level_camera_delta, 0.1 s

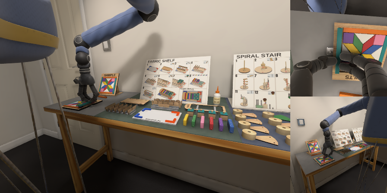R -366 228 796, 0 100 0, -90 0 43, 5, tips 0 -16 159, 15 12 160, -15 12 160. Camera 254, -1 26 97, 100 5 0

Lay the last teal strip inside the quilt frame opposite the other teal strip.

R500501500500500500495t500504497i500496498m500496498
